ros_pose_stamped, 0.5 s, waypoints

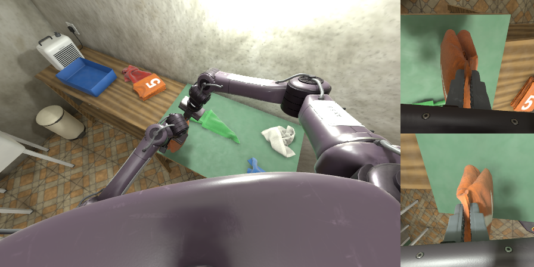R 554 -15 229, 16 33 -93, -60 -72 -36, 8. L 458 66 229, 30 22 -93, 60 72 36, 8. Base. Head -10 62. Camera 121 -12 867, 46 -8 -88, -17 -99 0
right_pose: {position: {x: 0.5538, y: -0.0150, z: 0.2288}, orientation: {x: -0.926, y: 0.328, z: -0.021, w: 0.184}}
right_gripper: {position: 0.0075}
left_pose: {position: {x: 0.4583, y: 0.0664, z: 0.2291}, orientation: {x: 0.344, y: 0.920, z: 0.156, w: 0.102}}
left_gripper: {position: 0.0076}
base: {forward: 0.0000, left: 0.0000, turn_left: 0.000}
head: {pan: -0.173, tilt: 1.081}

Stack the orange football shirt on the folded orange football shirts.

right_pose: {position: {x: 0.5427, y: -0.0184, z: 0.2441}, orientation: {x: -0.884, y: 0.418, z: -0.048, w: 0.203}}
left_pose: {position: {x: 0.4656, y: 0.0813, z: 0.2443}, orientation: {x: 0.436, y: 0.875, z: 0.166, w: 0.127}}
left_gripper: {position: 0.0057}
head: {pan: -0.171, tilt: 1.081}
